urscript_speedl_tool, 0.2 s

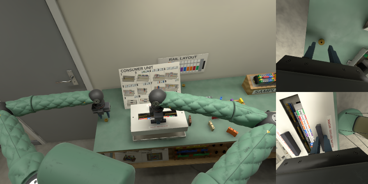R 37 845 541, 1 100 0, 4 -1 -100, 13. L -319 934 657, 0 100 0, 100 0 8, 43. Camera 992, -7 73 68, 100 10 0

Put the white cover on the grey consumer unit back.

speedl(in_tool([-0.007, 0.002, 0.108, 0.00, 0.00, 0.00]), a=5) # right
rq_move(255) # right
speedl(in_tool([0.000, 0.000, 0.000, 0.00, 0.00, 0.00]), a=5) # left
rq_move(156) # left
